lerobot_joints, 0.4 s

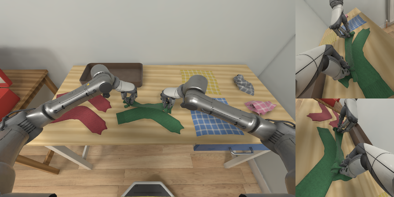R joints 34 45 -49 122 46 -65 16, 555 -105 896, 0 0 -100, 59 81 0, 0, tips 16 39 135, 25 55 136, 6 56 135, -11 52 131. L joints 39 43 -45 113 67 -67 -12, 579 98 905, 0 0 -100, -29 96 0, 0, tips 17 -39 135, 25 -53 135, 7 -54 136, -11 -51 132. Torso joints 773. Base. Head 0 50. Camera 133 0 1467, 64 0 -77, 0 -100 0
{"right_j1.pos": 34.1, "right_j2.pos": 45.2, "right_j3.pos": -49.5, "right_j4.pos": 122.2, "right_j5.pos": 46.2, "right_j6.pos": -64.8, "right_j7.pos": 16.1, "right_grip.pos": 0, "right_thumb_x.pos": 16.5, "right_thumb_y.pos": 38.8, "right_thumb_z.pos": 135.5, "right_index_x.pos": 24.6, "right_index_y.pos": 54.7, "right_index_z.pos": 135.8, "right_middle_x.pos": 6.2, "right_middle_y.pos": 55.5, "right_middle_z.pos": 135.3, "right_ring_x.pos": -11.0, "right_ring_y.pos": 51.8, "right_ring_z.pos": 131.1, "left_j1.pos": 39.2, "left_j2.pos": 42.7, "left_j3.pos": -45.0, "left_j4.pos": 113.5, "left_j5.pos": 66.6, "left_j6.pos": -66.7, "left_j7.pos": -11.7, "left_grip.pos": 0, "left_thumb_x.pos": 16.5, "left_thumb_y.pos": -38.7, "left_thumb_z.pos": 134.8, "left_index_x.pos": 25.1, "left_index_y.pos": -53.0, "left_index_z.pos": 135.4, "left_middle_x.pos": 7.4, "left_middle_y.pos": -53.9, "left_middle_z.pos": 136.3, "left_ring_x.pos": -11.0, "left_ring_y.pos": -51.1, "left_ring_z.pos": 131.6, "t1.pos": 773.4, "forward.pos": 0.0, "left.pos": 0.0, "turn_left.pos": 0.0, "pan.pos": 0.1, "tilt.pos": 50.1}

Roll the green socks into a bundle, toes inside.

{"right_j1.pos": 31.2, "right_j2.pos": 46.3, "right_j3.pos": -49.6, "right_j4.pos": 126.5, "right_j5.pos": 43.3, "right_j6.pos": -65.8, "right_j7.pos": 18.7, "right_grip.pos": 0, "right_thumb_x.pos": 19.3, "right_thumb_y.pos": 61.6, "right_thumb_z.pos": 127.5, "right_index_x.pos": 22.1, "right_index_y.pos": 43.1, "right_index_z.pos": 131.7, "right_middle_x.pos": 5.8, "right_middle_y.pos": 51.0, "right_middle_z.pos": 132.6, "right_ring_x.pos": -11.0, "right_ring_y.pos": 51.7, "right_ring_z.pos": 131.1, "left_j1.pos": 36.7, "left_j2.pos": 43.9, "left_j3.pos": -45.4, "left_j4.pos": 116.9, "left_j5.pos": 64.8, "left_j6.pos": -66.3, "left_j7.pos": -10.2, "left_grip.pos": 0, "left_thumb_x.pos": 23.5, "left_thumb_y.pos": -84.5, "left_thumb_z.pos": 108.9, "left_index_x.pos": 17.7, "left_index_y.pos": -27.6, "left_index_z.pos": 121.8, "left_middle_x.pos": 4.8, "left_middle_y.pos": -38.1, "left_middle_z.pos": 127.6, "left_ring_x.pos": -11.0, "left_ring_y.pos": -51.8, "left_ring_z.pos": 131.6, "t1.pos": 773.4, "forward.pos": -0.1, "left.pos": 0.0, "turn_left.pos": 0.0, "pan.pos": 0.1, "tilt.pos": 50.1}
